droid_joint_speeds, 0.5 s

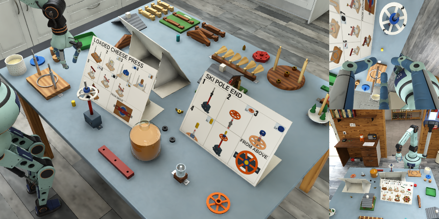R joints 31 1 120 4 53 148, 311 -186 290, 0 0 -100, -100 2 0, 39, tips 0 -28 147, 24 13 146, -25 14 147. Torso joints 286. Base. Camera 41 -1421 1169, 37 61 -70, 85 -52 0

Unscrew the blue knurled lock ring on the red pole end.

[0.31, 0.37, -0.44, 0.04, 0.07, 0.46, 0.72, 0.000, 0.000, 0.000, 0.000, 0.000, 0.000, 0.000, 0.000, 0.000, 0.000, 0.000, 0.000, 0.000]
